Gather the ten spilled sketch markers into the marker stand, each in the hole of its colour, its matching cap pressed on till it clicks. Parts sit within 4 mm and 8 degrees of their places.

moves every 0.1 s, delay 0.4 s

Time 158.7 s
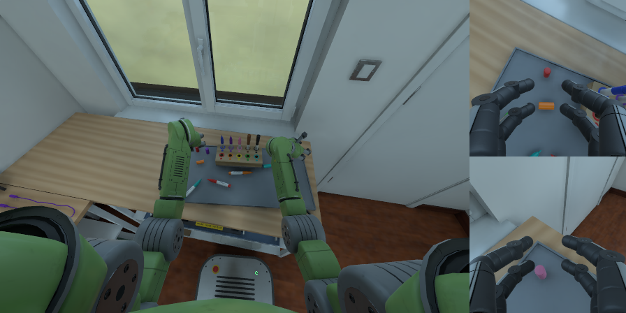C553 R583662381568554549557503418036t518474646i518526647m482526646r482474647e547629273 L445648374492590544594492533034t518525647i518475647m482475647r482525647e451615273

Re500499500 L467507474499499500500e490510488
R501499498e500497501 L480510476e496514486
L491511481
L498508488
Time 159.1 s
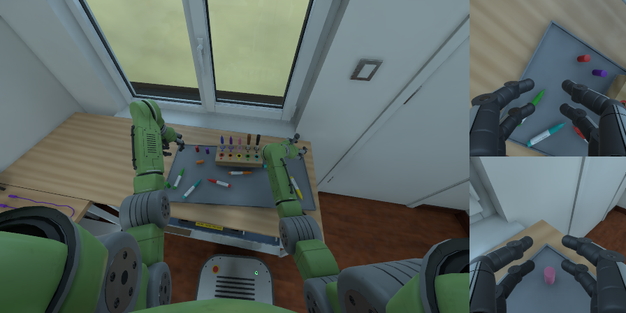C553 R582664382569549553561500421036t518474646i518526647m482526646r482474647e547630272 L427648367502598522590489542034t518525647i518475647m482475647r482525647e444608281

L500504494
hold
hold
hold
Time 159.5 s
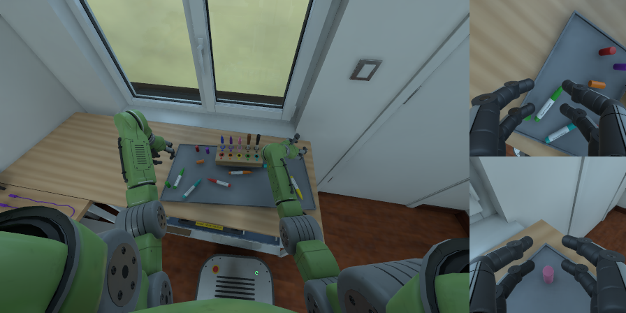C553 R582664383569549553561500421036t518474646i518526647m482526646r482474647e547630273 L419652359502598521590489542034t518525647i518475647m482475647r482525647e442612276

hold
L501499499
R501498499 L502499499
hold
R501499499
hold
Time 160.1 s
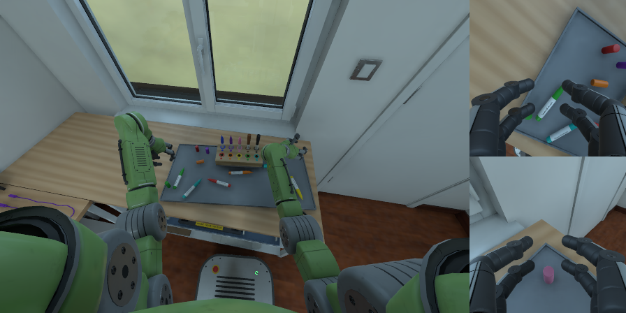C553 R582664383569549553561500421036t518474646i518526647m482526646r482474647e547629272 L419653358502598521590489542034t518525647i518475647m482475647r482525647e442613274

hold
R500511500500500499500t500502500i500497500m500498500r500503500
R500523500t500504500i500495500m500495500r500505500
R500524499r500505500
R500517499t500504500i500495500m500495500r500505500
R500509499t500504500i500495500m500495500r500505500
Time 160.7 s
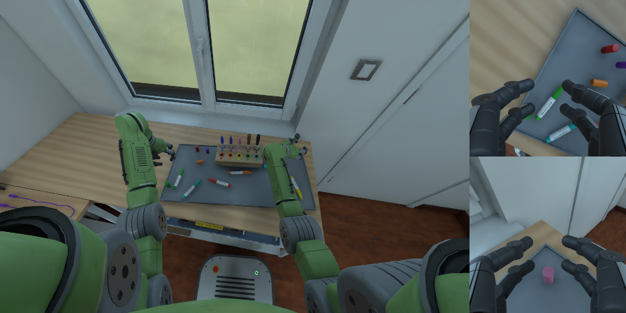C553 R582664383569549553561500421036t518474646i518526647m482526646r482474647e547629272 L420653358502598521590489542034t518525647i518475647m482475647r482525647e442613274

R500504498t500504500i500495500m500495500r500505500
Rt500504500i500495500m500495500r500505500
R501500499t500504500i500495500m500495500r500505500
Rt500504500i500495500m500495500r500505500
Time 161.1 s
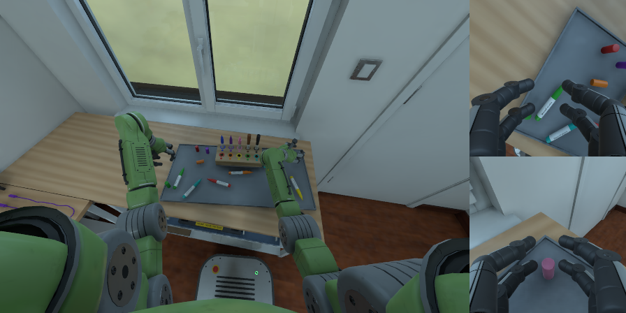C553 R582672383570548553561500421027t518478646i518521647m482522646r482478647e547631273 L420653358502598521590489542034t518525647i518475647m482475647r482525647e442613274

Rt500504501i500495500m500498500r500502500
Rt500504501i500495500m500501500r500500499
Rt500504500i500495500r500500499
Rt500506500i500495500
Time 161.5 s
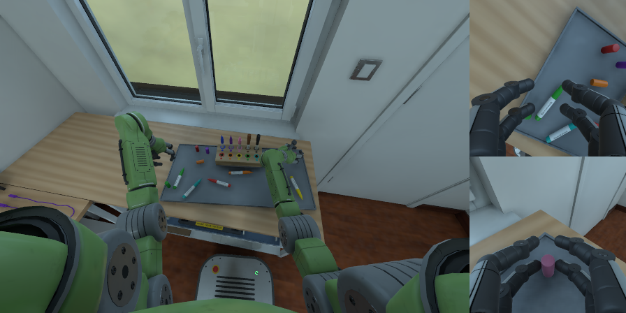C553 R582674383570548553561500421017t518483646i518516647m482516647r482484647e547632273 L420653358502598521590489542034t518525647i518475647m482475647r482525647e442613274

Rt500506500i500495500
R500499499t500505500i500495500m500499500
Rt500501499i500498499m500497499r500501499
R500498499t500505497i500492496m500490497r500509497
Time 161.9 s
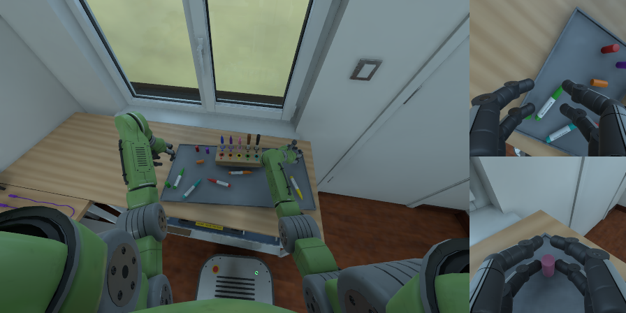C553 R582674383570548553561500421006t518488647i518510647m482517647r482484647e547632273 L420653358502598521590489542034t518525647i518475647m482475647r482525647e442613274

R500493499t500511494i500484491m500482492r500517493
R499486498i500484491m500482492r500518493
R490477495t500504498i500494497m500493497r500507498
R479470492t500501499i500498499m500497499r500504499
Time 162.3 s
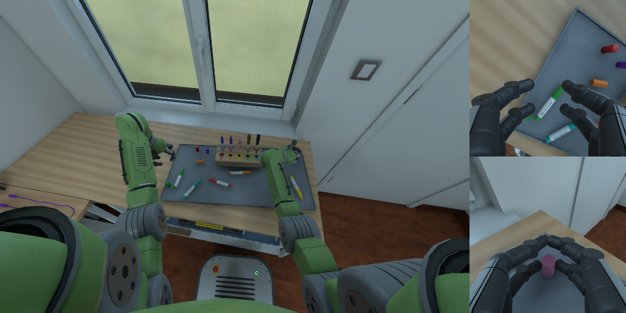C553 R582674383570548553561500421000t518493647i518507647m482517647r482484646e547632273 L420653358502598521590489542034t518525647i518475647m482475647r482525647e442613274

R467468492t500500499
R460469493i500498499m500496499
R455471495
R453473496500498500500
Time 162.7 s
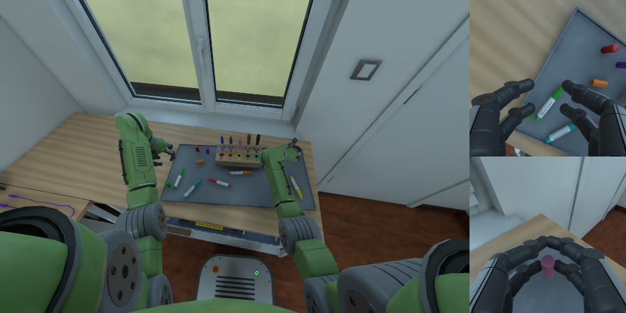C553 R581668382569548553561500421000t518494646i518505645m482514646r482485646e546631272 L420653358502598521590489542034t518525647i518475647m482475647r482525647e442613274

R452475497500491500500
R452476498500484500500
R453478498500480500500
R453478499500478500500t500502500
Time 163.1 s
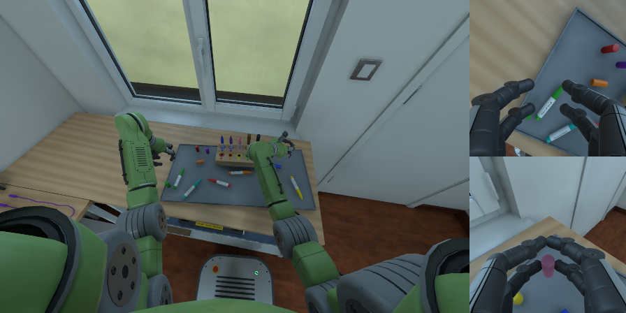C553 R564655379569548553561500421000t518492646i518506646m482515646r482485646e541627271 L420653358502598521590489542034t518525647i518475647m482475647r482525647e442613274

R453480501500477500500
R452481504500476500500i500497499
R453483507500474501500t500503499
R454486510500473501500
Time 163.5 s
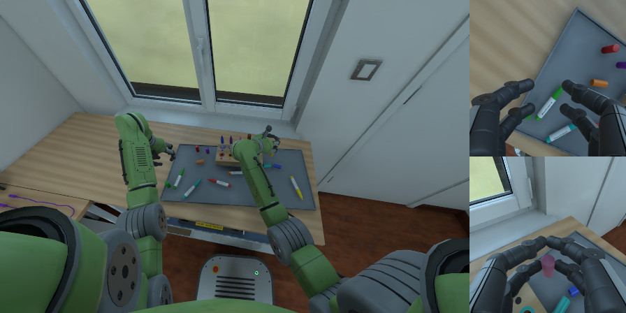C553 R543645379557548566576499435000t518492646i518505646m482515646r482485646e538626267 L420653358502598521590489542034t518525647i518475647m482475647r482525647e442613274

R461490514501475500500
R470496517501479500500
R482502518500487501500
R493505516
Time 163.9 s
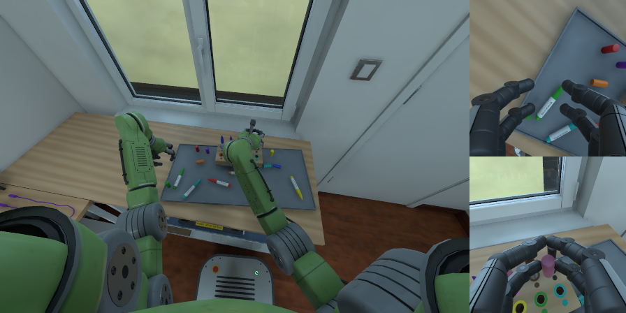C553 R522637381531549582594499465000t518492646i518506646m482515646r482485646e537625263 L420653358502598521590489542034t518525647i518475647m482475647r482525647e442613274

R499504509
R501502503
hold
hold
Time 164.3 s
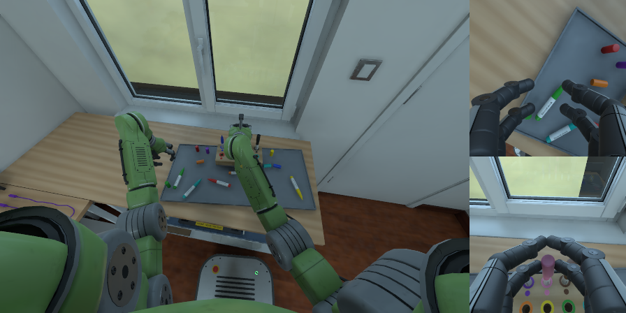C553 R507635388507548587600499493000t518493646i518506646m482515646r482485646e536624266 L420653358502598521590489542034t518525647i518475647m482475647r482525647e442613274

R501503499
R501508499
R501513499501500499500
R501516499
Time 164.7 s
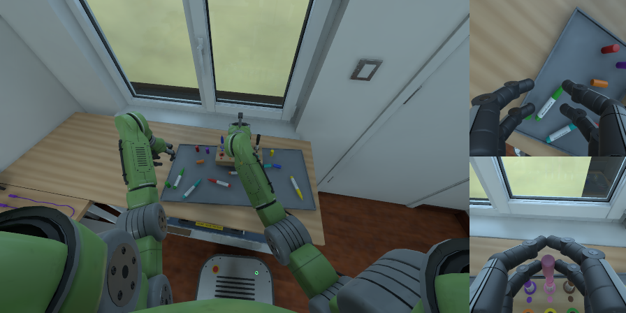C553 R507637391506548587600500494000t518493646i518506646m482515646r482485646e536624268 L420653358502598521590489542034t518525647i518475647m482475647r482525647e442613274

R501516499
R501515499502500500500
R502512497513500500500
R502510494525500500500
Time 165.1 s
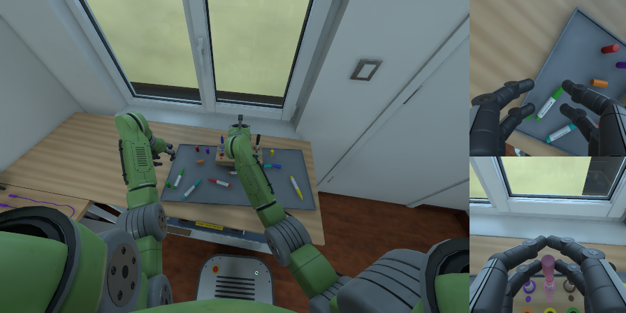C553 R507641391506548588600499494000t518493646i518506646m482515646r482485646e536626267 L420653358502598521590489542034t518525647i518475647m482475647r482525647e442613274

R501508491530500499500
R500509492529500499500
R499511494521499499500
R499516496
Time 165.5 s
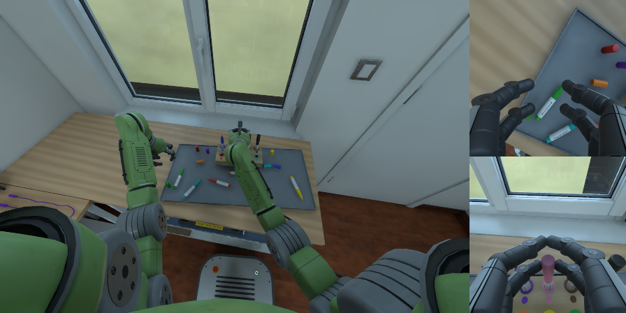C553 R507646391506541591600499493000t518493646i518506646m482515646r482485646e537629265 L420653358502598521590489542034t518525647i518475647m482475647r482525647e442613274

R501516498503499500500
R502516497t500506497i500491496m500490496r500510496
R502517497t500512494i500482491m500481492r500519492
Rt499516492i500477487m500476488r500524488
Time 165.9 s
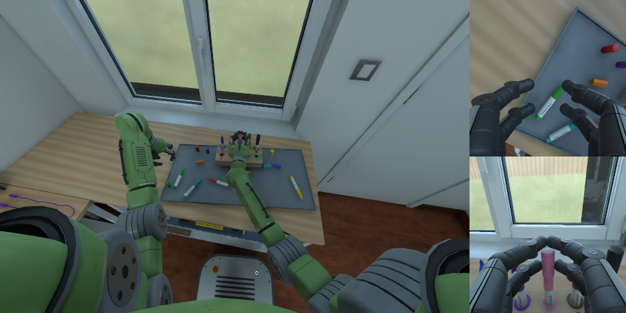C553 R507649389506504600600500494000t518493646i518506646m482515646r482485646e539641259 L420653358502598521590489542034t518525647i518475647m482475647r482525647e442613274

Rr500523489
Rm500477489
hold
R502510499t499510495i500484491m500482492r500518492
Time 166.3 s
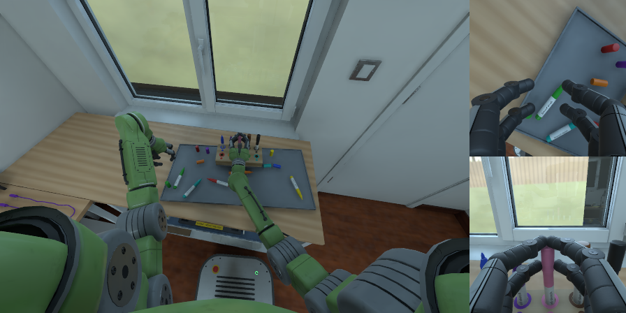C553 R507651389505499600600501495000t519493646i518505646m482515646r482486646e539643260 L420653358502598521590489542034t518525647i518475647m482475647r482525647e442613275

R502502499t499496499i500501498m500496498r500504498
R501499500t499483501i500517501m500509501r500491501
R501497499t500480501i500521501m500512501r500488501
R501497491t500482502i500523502m500513501r500487501
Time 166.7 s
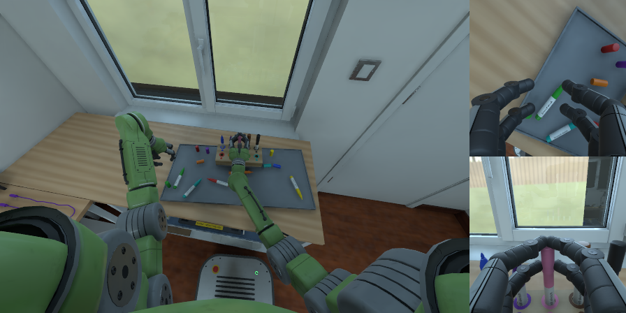C553 R507651390505499600600501495000t519494645i518505645m482514646r482486646e539643260 L420653358502598521590489542034t518525647i518475647m482475647r482525647e442613275

R500496481500501501500t500492500i500519501m500509500r500492500
R507498478497507507500t500498500i500508500m500503500r500497500
R519502480492515515500i500500501m500499500
R527506484487522522500i500496500m500498500
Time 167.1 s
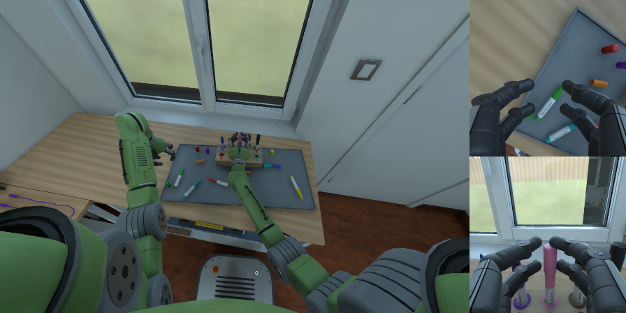C553 R507650389505502600600500495017t518481646i518514645m482521646r482481646e540642258 L420653358502598521590489542034t518525647i518475647m482475647r482525647e442613274

R533509487483527527500
R535511489481529529500
R536511490480529529500
R536511491480529529500
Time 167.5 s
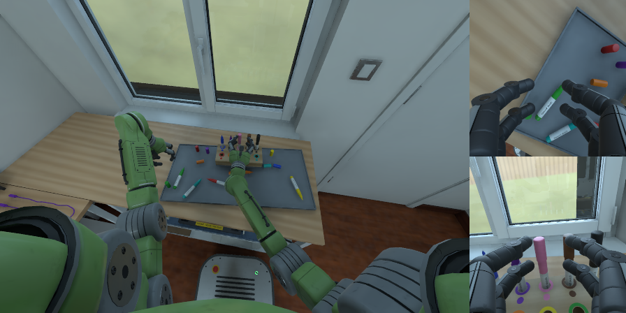C553 R510650381515508599598510484041t519473646i518530646m482528647r482473646e541642253 L420653358502598521590489542034t518525647i518475647m482475647r482525647e442613274

R536511492479529530500
R537510493479529530500
R538508493479529530500
R539508492480529530500
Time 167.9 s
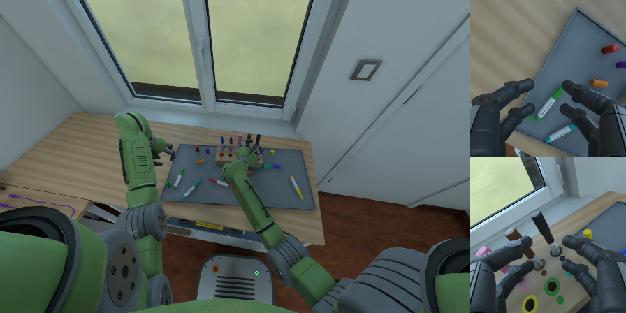C553 R526656375541544580573536443037t519473646i518527646m482527647r482473646e538637259 L420653358502598521590489542034t518525647i518475647m482475647r482525647e442613274

R540509491480528530500
R537509490481525527500
R531508491484521524500
R523508492488516518500
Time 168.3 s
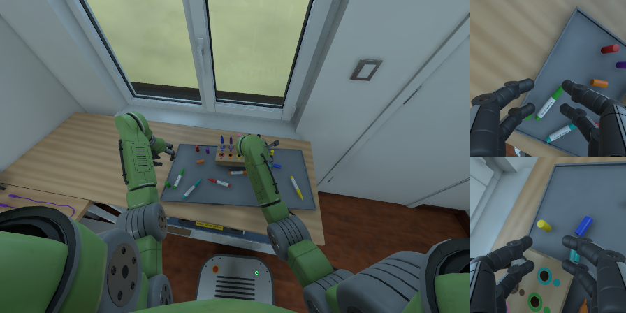C553 R541662371539581543525536410037t519473646i518526646m482527647r482473646e539629273 L420653358502598521590489542034t518525647i518475647m482475647r482525647e442613274

R517509494492511512500
R510507496496506506500
hold
hold
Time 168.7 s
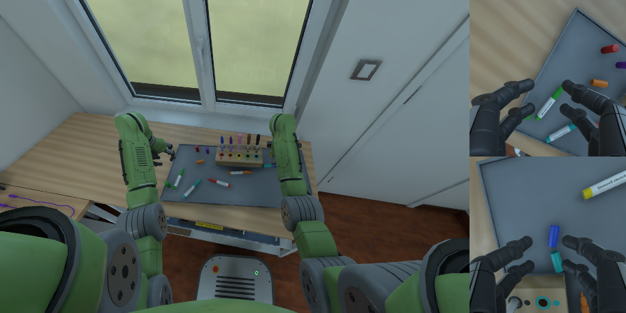C553 R555667367512599508479511403037t519473646i518526646m482527647r482473646e549621286 L420653358502598521590489542034t518525647i518475647m482475647r482525647e442613274

hold
hold
hold
hold
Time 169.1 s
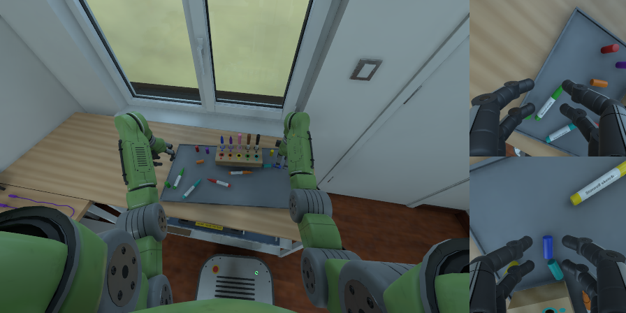C553 R559669365500600500468500405037t519473646i518526646m482527647r482473646e554619289 L420653358502598521590489542034t518525647i518475647m482475647r482525647e442613274

R500500499
hold
R500500499
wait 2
R500512499500500501500t500504500i500496500m500496500r500504500
R500525499t500505500i500495500m500495500r500505500
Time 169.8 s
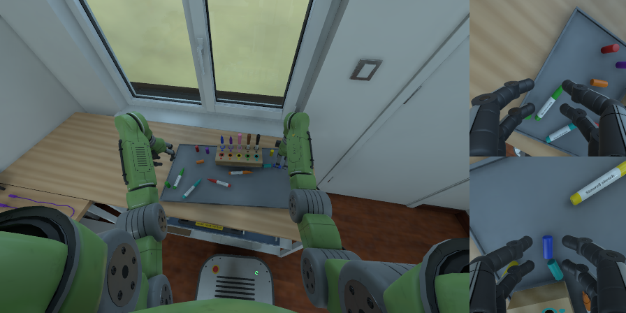C553 R559670365501600500468500405037t519473646i518526646m482527647r482473646e554619289 L420653358502598521590489542034t518525647i518475647m482475647r482525647e442613274

R501526500m500495500
R501518500t500505500i500495500m500495500r500505500
R500510499t500505500i500495500m500495500r500505500
R500505498t500505500m500495500
R500502499t500505500i500495500m500495500r500505500
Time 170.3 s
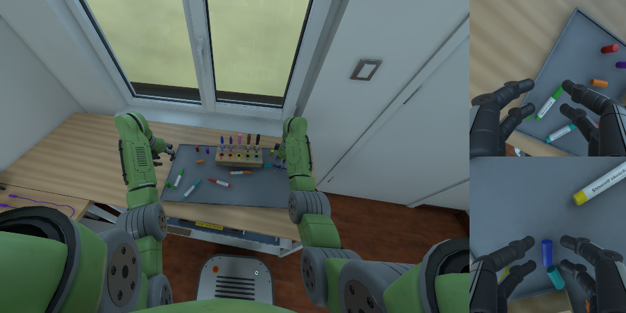C553 R559677365500600500468500405030t519477646i518523646m482523647r482477646e554621289 L420653358502598521590489542034t518525647i518475647m482475647r482525647e442613274

R500500499t500505500i500495500m500495500r500505500
Rt500505500m500495500
Rt500505500i500495500m500495500r500505500
Rt500505500i500495500m500499500r500499500
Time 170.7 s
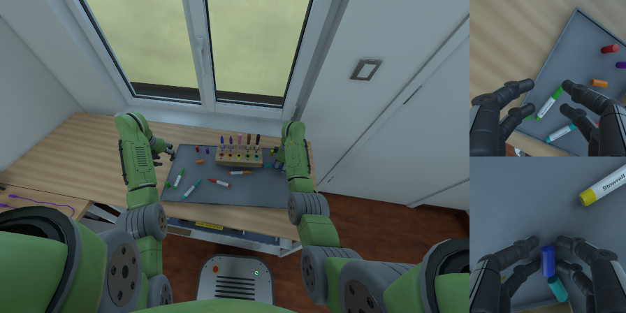C553 R559681365500600500468500405019t519483646i518518646m482518647r482481646e554623288 L420653358502598521590489542034t518525647i518475647m482475647r482525647e442613274

Rt500505500i500495500
Rt500505500i500495500r500499499
Rt500505500i500495500
Ri500495500r500501500
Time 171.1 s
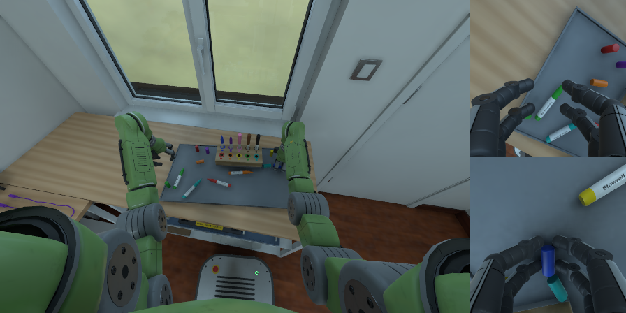C553 R559681365500600500468500405008t519489646i518513647m482516647r482485647e554624288 L420653358502598521590489542034t518525647i518475647m482475647r482525647e442613274

Rt500501499i500497498m500495498r500504499
R500499499t500502498i500495497m500493497r500506498
R500494499m500494498
R499486500501499499500t500504498i500495498m500493498r500506498
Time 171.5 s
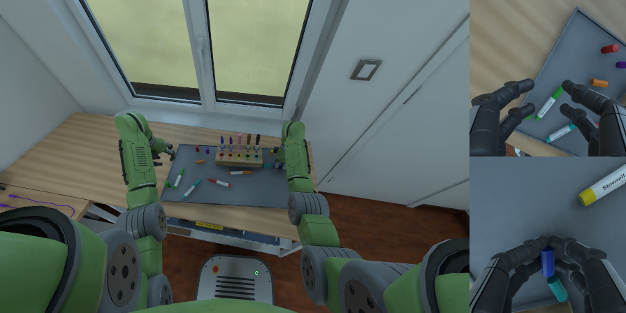C553 R559681365500600500468500405000t519494647i518508647m482516647r482483646e554624288 L420653358502598521590489542034t518525647i518475647m482475647r482525647e442613274

R490477503504494493500t500504499
R478470506507488485500
R465469508510482478500
R456471509512478473500
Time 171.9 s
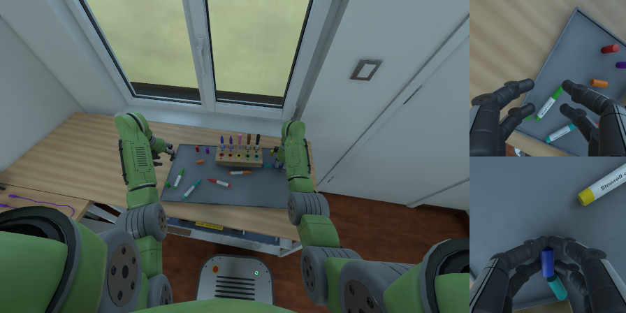C553 R559679365500600500469500405000t519494646i518507646m482515646r482484646e554623288 L420653358502598521590489542034t518525647i518475647m482475647r482525647e442613274

R453472509513476472500
R453472508514475472500
R454474507515475472500t500502498
R454475507516475472500i500496498
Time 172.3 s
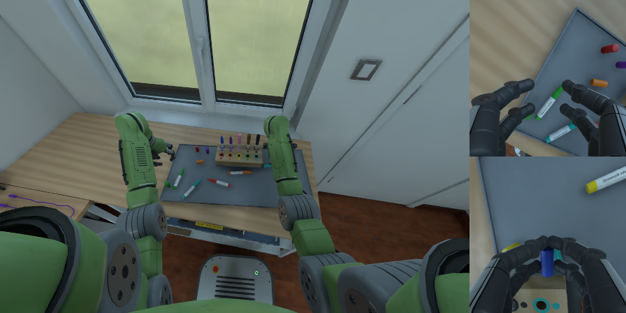C553 R546666369527595518496519402000t519495646i518507646m482514646r482484646e542622284 L420653358502598521590489542034t518525647i518475647m482475647r482525647e442613274

R453478508516475473500
R452481508517476473500t500503499
R452484509518476473500
R453486511518476474500
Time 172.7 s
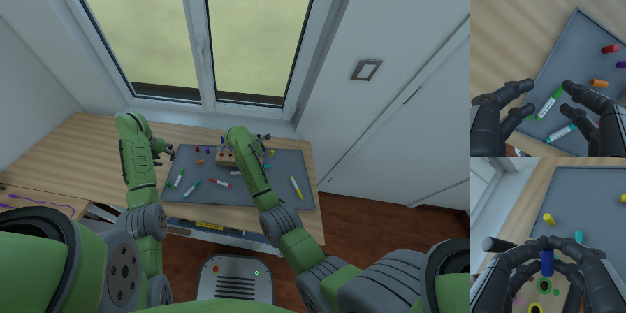C553 R529655374549574546536531412000t519495646i518507646m482514646r482484646e533625278 L420653358502598521590489542034t518525647i518475647m482475647r482525647e442613274

R455486515518476475500
R457485518516477477500
R461488517513479480500t500502499
R468491514510483484500
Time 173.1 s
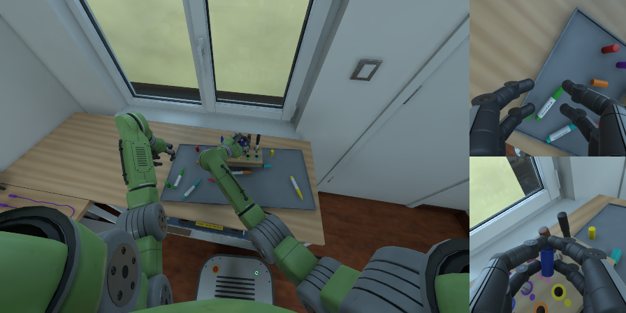C553 R508646379549538578575526440000t519494646i518507646m482514646r482484646e526629270 L420653358502598521590489542034t518525647i518475647m482475647r482525647e442613274

R478498512506487489500
R487503510503492493500
R495504506502496497500
hold
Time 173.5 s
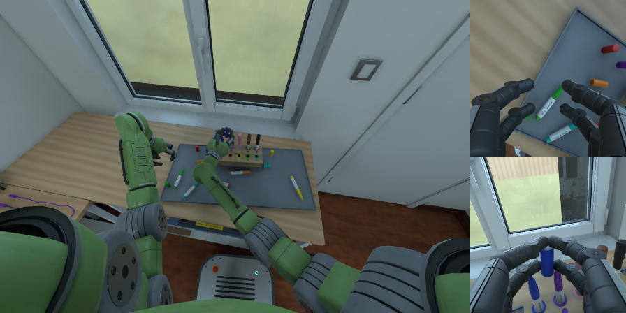C553 R489639386529506596595508471000t519494646i518507646m482514646r482484646e523632268 L420653358502598521590489542034t518525647i518475647m482475647r482525647e442613274

R502500500
hold
hold
hold
